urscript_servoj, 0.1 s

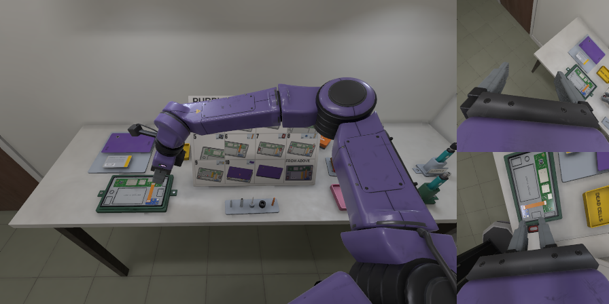R joints 110 29 67 95 92 62 -20, 546 -17 120, 17 36 -92, 89 -45 -1, 25. L joints 153 87 66 121 45 116 5, 460 410 352, 62 16 -77, 24 -97 0, 94. Torso joints 683. Base. Head -26 46. Camera 123 -35 600, 63 -30 -72, -43 -90 0
servoj([1.9263, 0.5056, 1.1770, 1.6578, 1.6054, 1.0897, -0.3529]) # right
rq_move(187) # right
servoj([2.6706, 1.5257, 1.1521, 2.1060, 0.7778, 2.0248, 0.0854]) # left
rq_move(0) # left
set_torso([0.683])
set_base([0.000, 0.000, 0.0000])
set_head([-0.4492, 0.7990])

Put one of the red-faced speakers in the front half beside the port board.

servoj([1.8142, 0.4282, 1.1619, 1.5583, 1.5872, 1.0053, -0.3721]) # right
rq_move(198) # right
set_base([0.000, 0.000, -0.0002])
